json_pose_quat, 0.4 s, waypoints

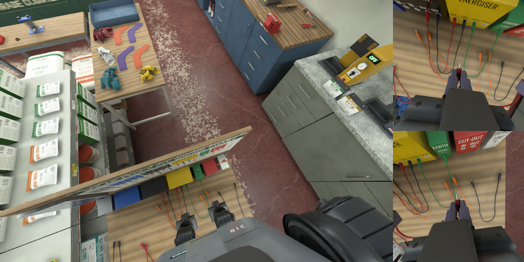R 61 -77 208, 15 0 -99, 0 -100 0, 11. L 60 91 208, 16 0 -99, 0 -100 0, 11. Base. Camera 213 -19 1061, 34 -12 -93, -33 -94 0
{"right": {"position": [0.061, -0.077, 0.208], "rotation": [0.001, 0.997, -0.001, 0.077], "gripper": 0.011}, "left": {"position": [0.060, 0.091, 0.208], "rotation": [0.001, -0.997, 0.000, -0.080], "gripper": 0.011}, "base": [0.000, 0.000, 0.000]}

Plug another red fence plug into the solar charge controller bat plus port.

{"right": {"gripper": 0.000}, "left": {"rotation": [0.000, -0.997, -0.001, -0.081], "gripper": 0.000}, "base": [0.000, 0.119, 0.000]}
